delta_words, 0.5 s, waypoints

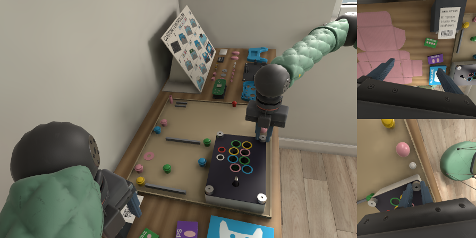R 205 575 551, 0 100 0, 90 0 -43, 21. L -158 405 177, 0 100 0, 53 0 85, 110. Base. Camera 1447, -7 65 76, 99 11 0

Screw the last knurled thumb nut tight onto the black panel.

R right 0 ccw 34 open 15 L right 0 tipaway 0 B500500500
